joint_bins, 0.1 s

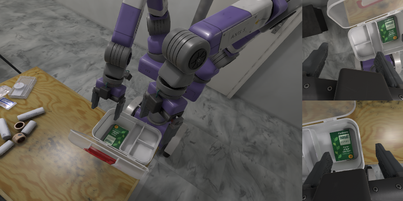R joints -32 39 -27 108 -12 20 13, 518 -94 189, 34 4 -94, 11 -99 0, 88. L joints -15 33 2 83 -30 62 3, 542 107 322, 20 5 -98, -41 -90 -13, 94. Torso joints 222. Camera 776 149 695, -62 -20 -76, -50 84 20

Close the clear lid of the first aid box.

142 122 132 127 127 129 117 247 127 137 130 116 124 128 118 255 128
